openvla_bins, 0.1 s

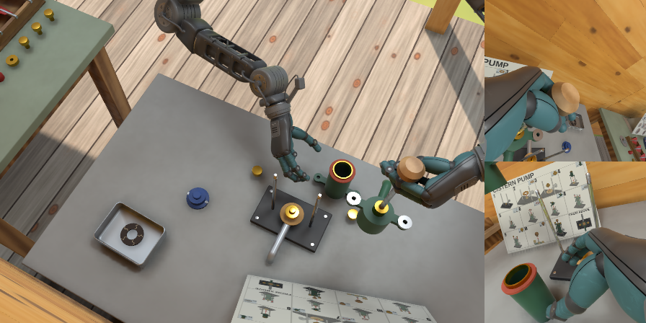R 166 2 1188, 71 59 38, -44 80 -41, 74, tips 15 2 124, 24 91 126, 7 91 125, -10 41 66. L 245 10 812, -80 -29 52, 45 -87 20, 0, tips 15 -54 119, 23 -47 123, 5 -36 117, -10 -44 56. Base. Camera 1174, -3 -44 -90

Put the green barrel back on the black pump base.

128 127 129 124 140 122 196 128 128 128 128 128 128 128 128 128 128 128 128 128 128 128 128 128 128 0 128 128 128 128 128 128 128 128 128 128 128 128 128 128 128
